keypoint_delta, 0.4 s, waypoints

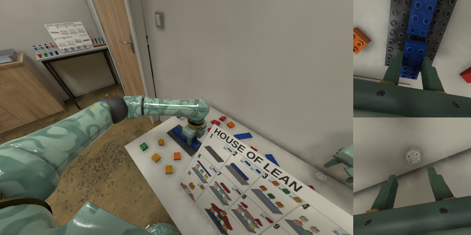R 601 452 162, 22 97 12, -50 0 87, 52. L 78 497 329, -1 100 0, 75 0 66, 31. Base. Camera 1302, 0 71 70, 100 0 0

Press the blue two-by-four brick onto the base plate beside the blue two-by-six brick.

R500500500 L494510504480500480526501520
